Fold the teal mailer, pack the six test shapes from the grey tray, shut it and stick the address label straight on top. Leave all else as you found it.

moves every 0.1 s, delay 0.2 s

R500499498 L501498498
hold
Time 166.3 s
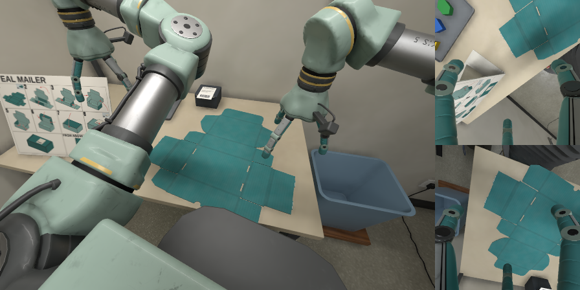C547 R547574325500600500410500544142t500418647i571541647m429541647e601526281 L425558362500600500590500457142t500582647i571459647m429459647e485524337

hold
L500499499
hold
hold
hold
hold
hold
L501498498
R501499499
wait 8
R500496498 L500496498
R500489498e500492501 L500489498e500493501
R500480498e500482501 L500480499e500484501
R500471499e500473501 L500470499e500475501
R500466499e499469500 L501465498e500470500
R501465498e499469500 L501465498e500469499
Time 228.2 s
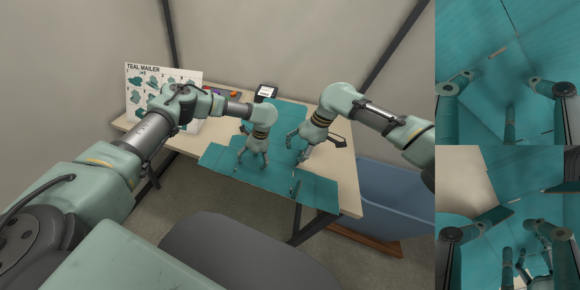C547 R580615352492600504404494472055t500464647i531518647m469518647e605552281 L539635359500600500542501591081t500536647i549469649m453479649e473557344

R481503466499489497500 L475451497499487498500i484511498m515503498
R474511470499488497500 L462467485498484497500i491506498
R468512482499488497500 L452484474497481497500i496503499m504501499
R463511494499488497500 L446494468497480497500
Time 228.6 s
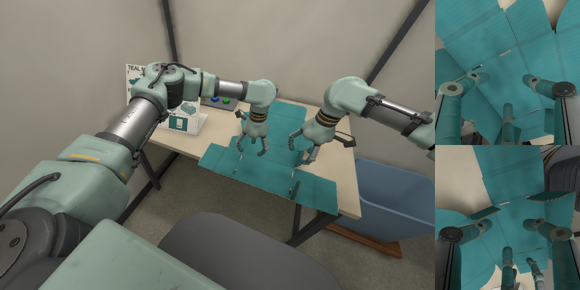C547 R576613343495600503407496463055t500464647i531518647m469518647e610550278 L533619360502600500531500595058t500535647i533481647m467482647e463545346

R463515503499488497500 L445499464497479497500
R467522507499488497500 L445503464497480497500
R478531506499488497500 L449511466496480497500e447503493
R488537504499489498500 L456522470496480497500e453510492
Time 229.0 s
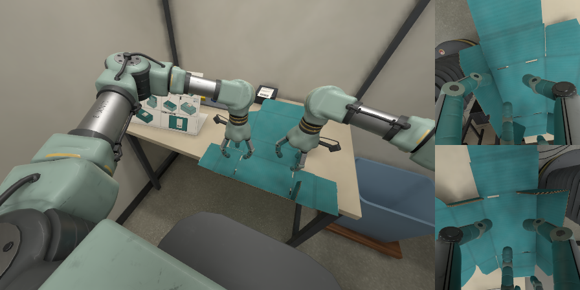C547 R565618342498600501413499450055t500464647i531518647m469518647e605553282 L516618350506600498509502600056t500535647i531482647m469482646e444542346

R496541501 L470536480496480497500
R499541500500496499500 L485545489496482498500
R500536499 L496543497497485498500
R500531499 L500535500498489499500
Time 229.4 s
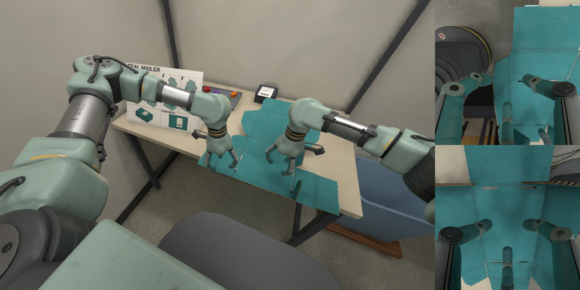C547 R562629344500600500418500442055t500464647i531518647m469518647e600561285 L504626343511599495487506599056t500535647i531482647m469482646e431545344

R501525498500500500500 L500521500499493499500
R500520498
R500521498
R500523498 L501498501500501500500
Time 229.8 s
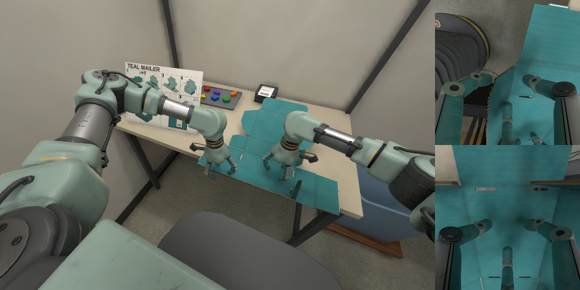C547 R562639343500600500419500442055t500464647i531518647m469518647e599567284 L504636343512599494477508597056t500535647i531482647m469482646e431552344

R500518499 L507492511501506499500
R501513498 L514486522501513499500
Rm499500501 L525483528501519498500
Rm499501501 L534484526500522498500
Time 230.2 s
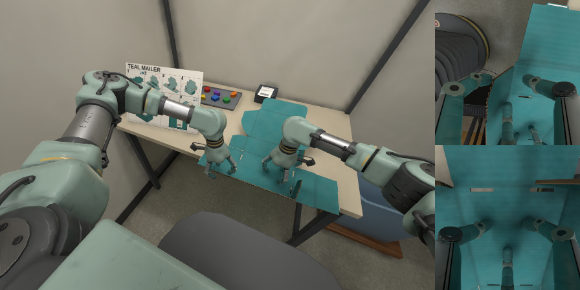C547 R562642345500600500419501442055t500464646i531518646m470518646e598570286 L506634347513599494482508598056t500535647i531482647m469482646e433552346

L542487518499523498500
Rm498500501 L546491508498523498500i498501500
Ri499499502m498500502 L547496497497523498500i497501500
L545501487496523498500i496500499
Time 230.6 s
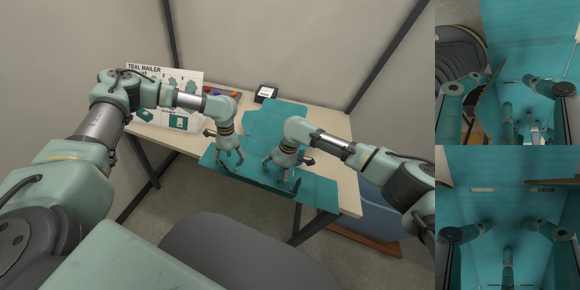C547 R562642345500600500419500442055t500465646i532519646m470518646e598570286 L517630353513599490507509599057t500535647i534482647m469482646e444552347

Rm497500502 L539506478494523498500i495500499
L533510473493523498500
Rt500499501 L525513468492522498500
Ri499498502m496500502 L518513467492520498500
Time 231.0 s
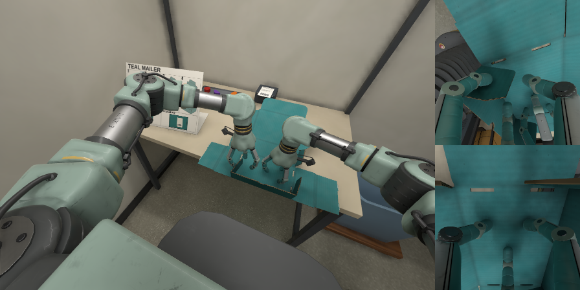C547 R562642345500600500419500442055t500465646i532519646m470518646e598570286 L530631348511598481533514593056t500535647i531483646m469482646e457556348

L510510475494514499500i497499500
L505505486
Rt500498501
Ri499498502m495500502 L500499500
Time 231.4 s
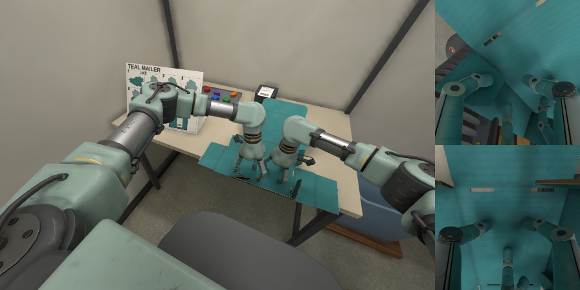C547 R562642345500600500419500442055t500464647i531519646m470518646e597570286 L535635339508596472549520585054t500535647i529483646m469482646e462561347

L498496509502495500500i500499500e499493501
L496492518504490501500
Rt500498500 L491490524506486501500i501499501
Rm494501502 L487490525506484501500i502499501
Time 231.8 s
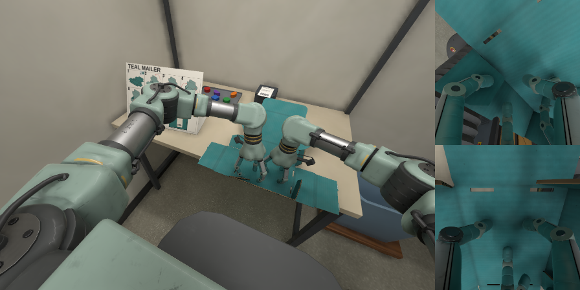C547 R562642345500600500419500442055t500464647i531518647m470518646e597570286 L534634341509596474546519587054t500535647i528482646m469482646e462559347

L482490524506484501500i502499501
L480488522506484501500i502499500
L480477517504489501500i501500500
Rm493502502 L482468511
